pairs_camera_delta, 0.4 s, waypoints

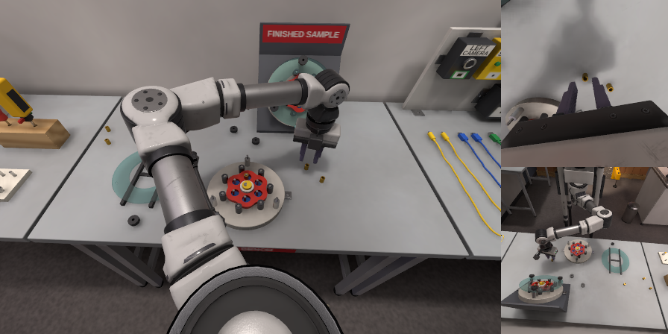R 172 -28 667, 0 64 77, 97 19 -16, 29. Base. Head 3 50. Camera 548, 0 -64 -77

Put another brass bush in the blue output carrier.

position x=+1 y=+18 z=+21 rotation rx=+0.0 ry=+0.1 rz=-0.1 | base forward=+0 left=+0 turn_left=+0.0
